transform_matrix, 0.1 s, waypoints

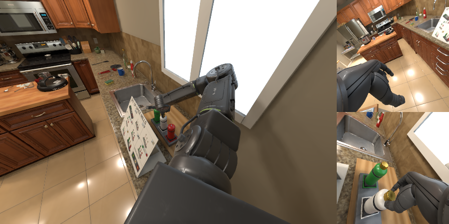R 355 -570 1095, 0 0 -100, 28 -96 0, 13, tips 12 21 105, 13 55 106, 6 38 52, -8 35 47, -18 35 43. L 426 346 1253, -9 -24 -97, -94 34 0, 37, tips 12 -5 104, 13 -73 106, 5 -37 62, -9 -34 55, -18 -33 50. Base. Head -65 42. Camera 88 -76 1620, 31 -68 -67, -91 -42 0
right matrix: 0.961 0.278 0.000 0.355 0.278 -0.961 0.000 -0.570 0.000 0.000 -1.000 1.095; gripper: 0.013; thumb: 0.012 0.021 0.105; index: 0.013 0.055 0.106; middle: 0.006 0.038 0.052; ring: -0.008 0.035 0.047; little: -0.018 0.035 0.043
left matrix: -0.328 -0.940 -0.090 0.426 -0.909 0.340 -0.240 0.346 0.256 0.003 -0.967 1.253; gripper: 0.037; thumb: 0.012 -0.005 0.104; index: 0.013 -0.073 0.106; middle: 0.005 -0.037 0.062; ring: -0.009 -0.034 0.055; little: -0.018 -0.033 0.050
base: 0.000 0.000 0.000
head: -1.134 0.727

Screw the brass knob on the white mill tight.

right matrix: 0.820 0.573 0.006 0.355 0.573 -0.820 0.005 -0.571 0.007 -0.001 -1.000 1.095; gripper: 0.016; thumb: 0.012 0.019 0.105; index: 0.013 0.057 0.106; middle: 0.006 0.037 0.054; little: -0.018 0.034 0.043
left matrix: -0.328 -0.940 -0.090 0.426 -0.909 0.340 -0.241 0.346 0.257 0.003 -0.966 1.253; gripper: 0.038; middle: 0.005 -0.036 0.062; ring: -0.009 -0.034 0.056
base: 0.000 0.000 0.001
head: -1.127 0.727
